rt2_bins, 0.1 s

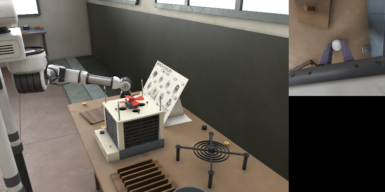R 699 230 16, 1 0 -100, -13 -99 0, 25. Base. Camera 248 -990 725, 38 83 -40, 90 -43 -2

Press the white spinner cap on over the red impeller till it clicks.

0 128 129 132 128 128 128 223 128 128 128
